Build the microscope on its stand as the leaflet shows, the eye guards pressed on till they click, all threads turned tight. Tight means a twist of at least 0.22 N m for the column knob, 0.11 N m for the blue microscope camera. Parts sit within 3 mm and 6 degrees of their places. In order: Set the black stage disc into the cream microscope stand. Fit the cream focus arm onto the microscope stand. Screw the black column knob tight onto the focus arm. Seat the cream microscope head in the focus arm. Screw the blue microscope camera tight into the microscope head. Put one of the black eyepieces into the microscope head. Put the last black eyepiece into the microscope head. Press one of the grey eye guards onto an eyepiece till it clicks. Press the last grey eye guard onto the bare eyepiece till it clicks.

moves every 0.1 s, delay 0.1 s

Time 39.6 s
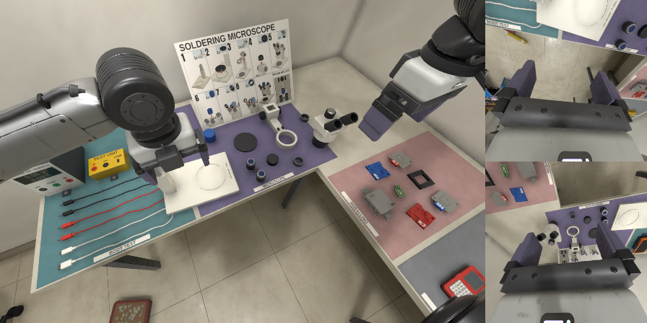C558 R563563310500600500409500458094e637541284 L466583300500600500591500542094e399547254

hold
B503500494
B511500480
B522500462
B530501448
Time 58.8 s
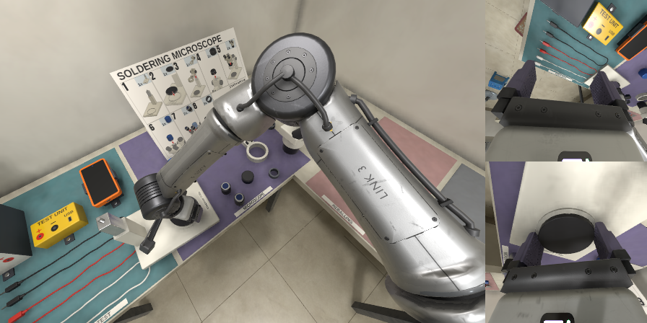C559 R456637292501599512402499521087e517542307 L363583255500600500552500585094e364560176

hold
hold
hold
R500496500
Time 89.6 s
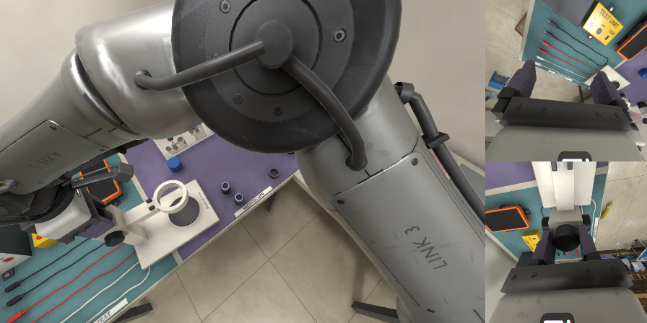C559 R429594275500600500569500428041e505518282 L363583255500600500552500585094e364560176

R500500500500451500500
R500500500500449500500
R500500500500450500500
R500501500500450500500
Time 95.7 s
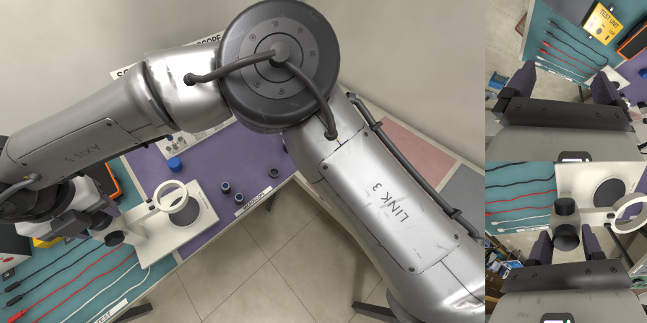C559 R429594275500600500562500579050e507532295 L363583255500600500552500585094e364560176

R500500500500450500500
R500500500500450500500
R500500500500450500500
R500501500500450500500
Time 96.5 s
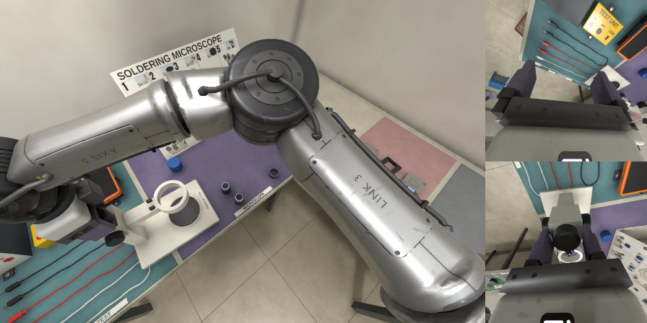C559 R429594275500600500425500566050e507542299 L363583255500600500552500585094e364560176

R500500500500450500500
R500500500500450499500
R500500500500454500488
R500500500500472500500
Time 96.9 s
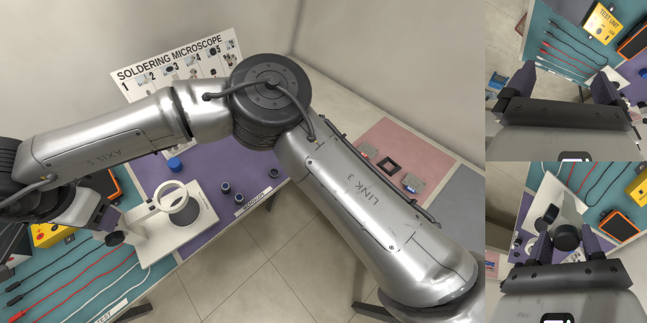C559 R429594275500600500400500505050e506545300 L363583255500600500552500585094e364560176

hold
R500500500500499500500
R500500500500504500500
R500500500500523500500
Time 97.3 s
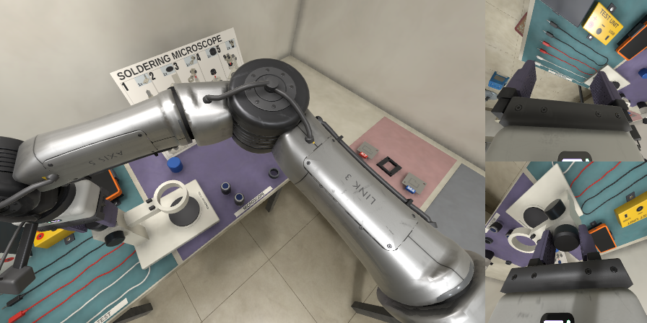C559 R429594275500600500402500480041e506547301 L363583255500600500552500585094e364560176

R500500500500544500500
R500500500500553500500e501487496
R500500500500555500500
R500500500500555500500
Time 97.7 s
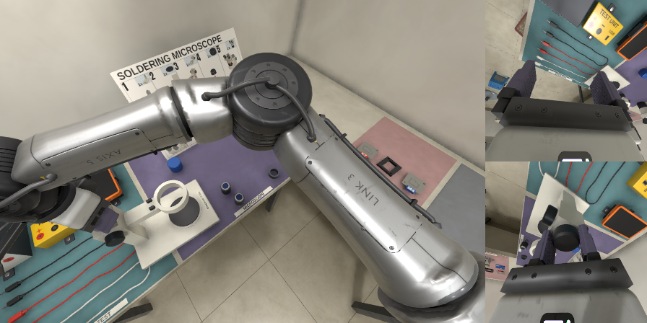C559 R429594275500600500410500544041e507542299 L363583255500600500552500585094e364560176

R500500500500555500500
R500500500500555500500
R500500500501555500500
R500500500500555500500
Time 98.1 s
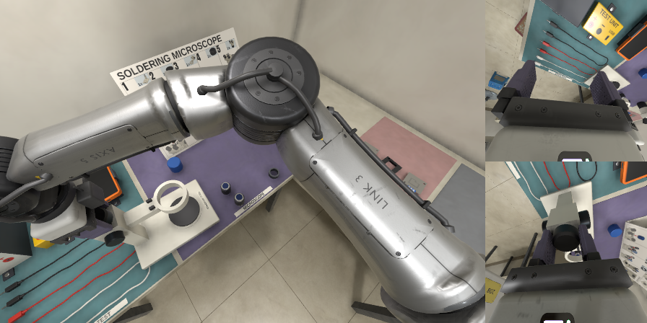C559 R429594275500600500462500592041e507539298 L363583255500600500552500585094e364560176

R500500500500555500500
R500500500501555500500
R500500500501555500500e499484490
R500500500500555500500
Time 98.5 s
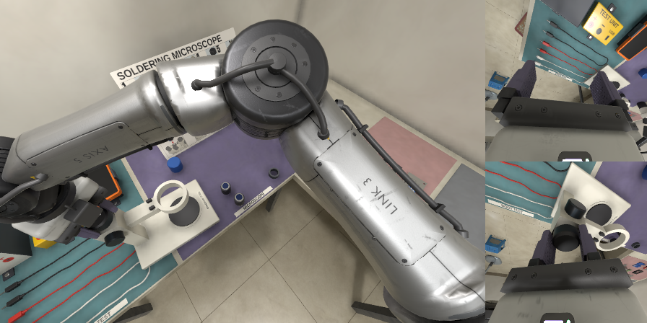C559 R429594275500600500552500585041e507532295 L363583255500600500552500585094e364560176

R500500500500555500500
R500500500500555500500
R500500500500555500500
R500500500501555500500
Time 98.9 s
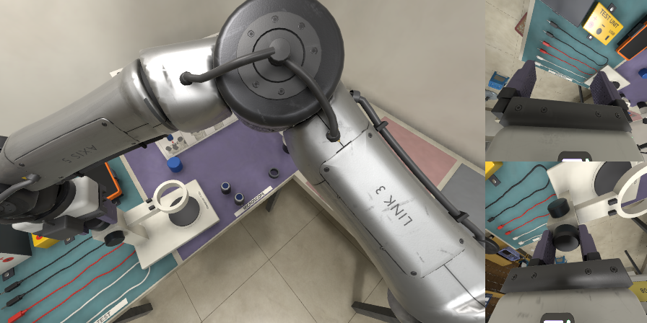C559 R429594275500600500596500529041e506527291 L363583255500600500552500585094e364560176

R500500500501555500500e497483484
R500500500500555500500
R500500500500551500500
R500500500500532500500
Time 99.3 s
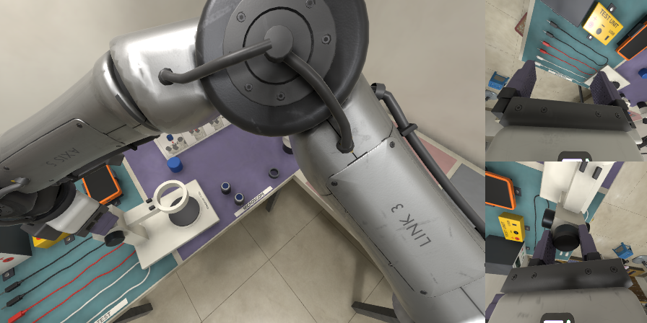C559 R429594275500600500580500441041e505519284 L363583255500600500552500585094e364560176

hold
hold
hold
R500500500500499500510
R500500500500495500509
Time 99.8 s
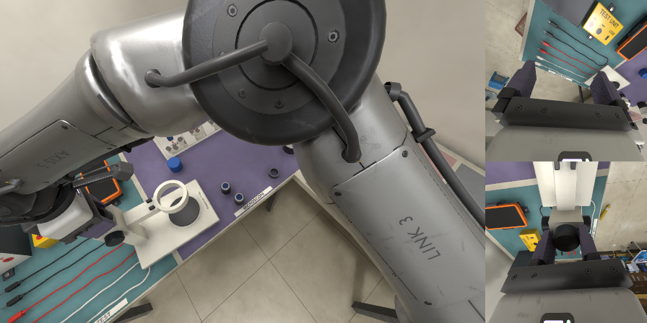C559 R429594275500600500568500427041e505519283 L363583255500600500552500585094e364560176

R500500500500476500500
R500500500500456500500
R500500500500447500500
R500500500500445500500
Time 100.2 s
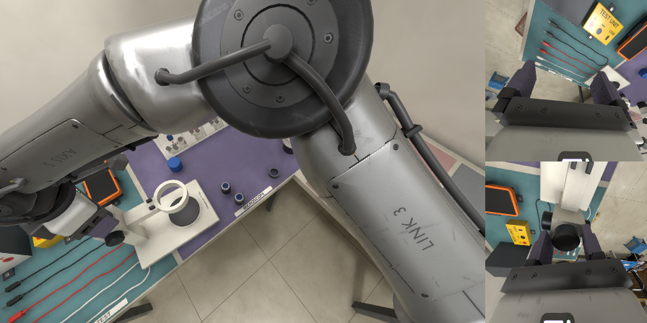C559 R429594275500600500589500455050e505522286 L363583255500600500552500585094e364560176

R500500500500445500500
R500500500500445500500
R500500500500445500500
R500501500500446500500e500512508
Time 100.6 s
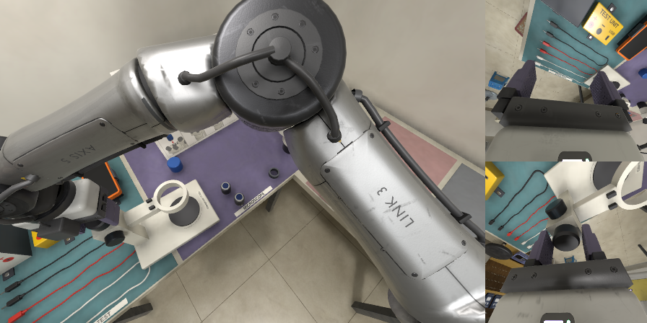C559 R429594275500600500593500536050e506528292 L363583255500600500552500585094e364560176

R500500500500446500500
R500500500500445500500
R500500500500445500500
R500500500500445500500
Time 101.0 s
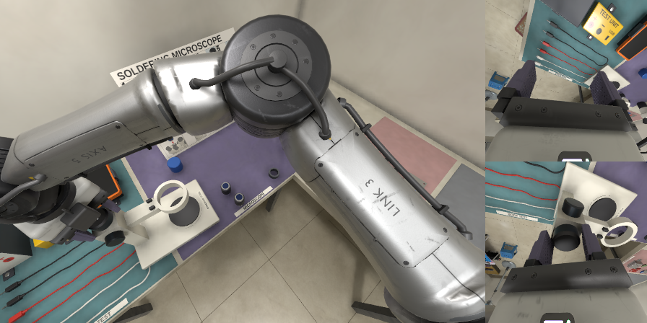C559 R429594275500600500537500593050e507534296 L363583255500600500552500585094e364560176

R500500500500445500500
R500501500500445500500
R500500500500445500500
R500500500500445500500
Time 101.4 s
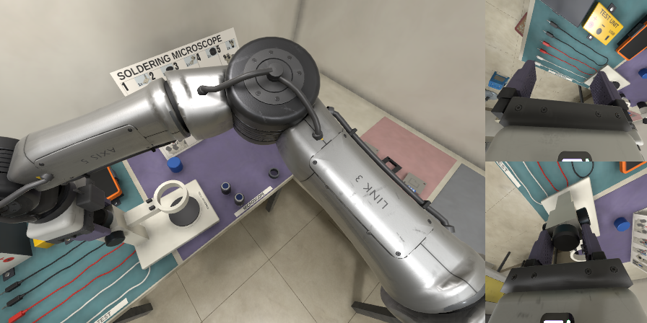C559 R429594275500600500456500590050e507540299 L363583255500600500552500585094e364560176

R500500500500445500500e499507502
R500500500500445500500
R500500500500445500500
R500501500500449500488
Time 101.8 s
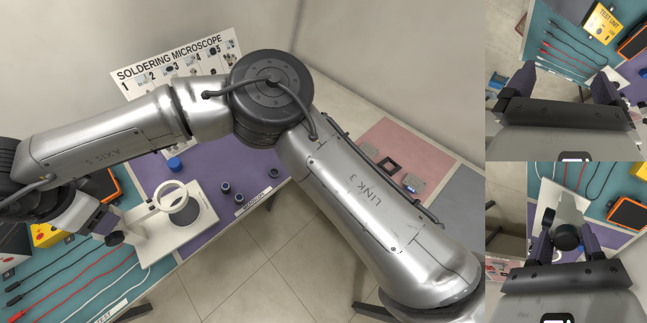C559 R429594275500600500404500528050e507544300 L363583255500600500552500585094e364560176

R500500500500469500500
hold
hold
R500500500500504500500
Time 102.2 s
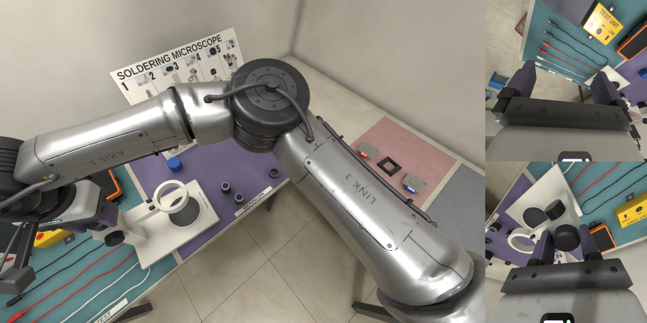C559 R429594275500600500402500480041e507547301 L363583255500600500552500585094e364560176

R500500500500524500500
R500500500500544500500
R500500500500553500500
R500500500500555500500
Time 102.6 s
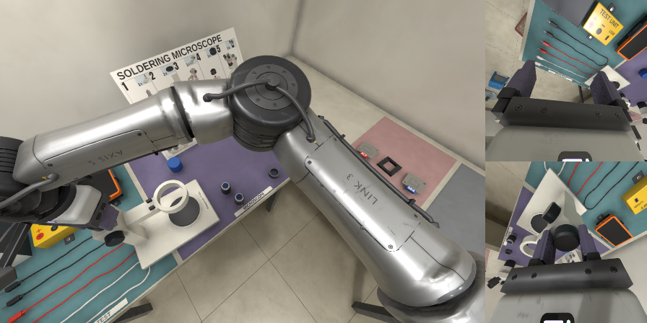C559 R429594275500600500401500514041e507545301 L363583255500600500552500585094e364560176

R500500500500555500500e500486495
R500500500500555500500
R500500500500555500500
R500500500500555500500
